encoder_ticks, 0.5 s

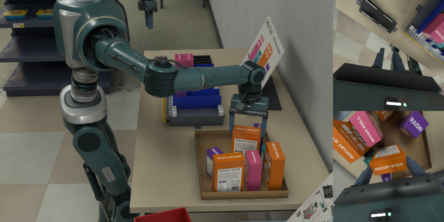R joints 93 73 -102 87 -88 81 -45, 453 -467 1001, 0 0 -100, -86 51 0, 89. L joints 90 84 -78 131 98 -99 54, 316 330 1102, 0 0 -100, 12 -99 0, 24. Torso joints 480. Base. Camera -88 -1566 1797, 21 83 -51, 97 -26 -3
3107,2876,885,3036,1042,2967,1532,89,3071,3004,1165,3539,3165,919,2665,24,480,0,0,2048

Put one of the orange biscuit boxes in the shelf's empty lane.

3193,2845,913,3223,1064,3067,1494,85,3061,3004,1176,3538,3165,917,2665,24,480,0,0,2048
